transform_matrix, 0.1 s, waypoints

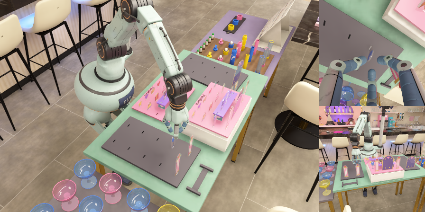R 452 -235 116, 0 0 -100, 100 -2 0, 27, tips 0 -21 147, 18 11 147, -19 11 146. Base. Camera 779 -956 1019, -35 63 -69, 87 50 1
matrix: 0.024 1.000 0.004 0.452 1.000 -0.024 -0.002 -0.235 -0.002 0.004 -1.000 0.116; gripper: 0.027; thumb: 0.000 -0.021 0.147; index: 0.018 0.011 0.147; middle: -0.019 0.011 0.146
base: 0.000 0.000 0.000

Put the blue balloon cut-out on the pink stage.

matrix: 0.024 1.000 0.006 0.452 1.000 -0.024 -0.004 -0.235 -0.003 0.006 -1.000 0.116; gripper: 0.024; thumb: 0.000 -0.018 0.147; index: 0.016 0.009 0.147; middle: -0.017 0.010 0.146
